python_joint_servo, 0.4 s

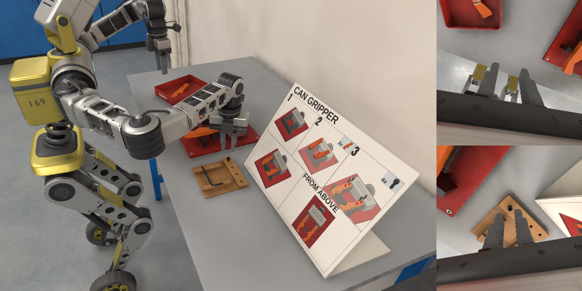R joints 95 65 -91 95 -87 94 -29, 452 -358 68, 0 0 -100, 85 -52 0, 18. L joints 108 21 -80 106 -69 101 98, 346 30 187, 0 0 -100, 16 -99 0, 34. Torso joints 350. Base. Camera 142 -1073 657, 29 75 -60, 93 -36 0
right.servo_j([1.663, 1.133, -1.582, 1.650, -1.523, 1.641, -0.500])
right.gripper.move(0.018)
left.servo_j([1.892, 0.369, -1.399, 1.852, -1.200, 1.755, 1.705])
left.gripper.move(0.034)
torso.move(0.350)
base.move(0.000, 0.000, 0.000)

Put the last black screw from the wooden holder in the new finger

right.servo_j([1.629, 1.140, -1.593, 1.657, -1.547, 1.604, -0.566])
